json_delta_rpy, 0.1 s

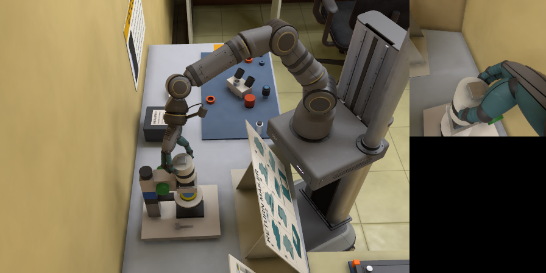R 558 41 285, -22 37 -90, 94 34 -8, 51, tips 13 7 104, 18 70 105, 3 71 105. Base. Camera 792 702 1225, -27 -59 -76, -89 45 -3

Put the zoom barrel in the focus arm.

{"arm": {"position": {"x": -1.8, "y": -0.5, "z": -0.9}, "rotation": {"roll": 0.3, "pitch": -1.2, "yaw": 0.0}, "grip": 0.45}}
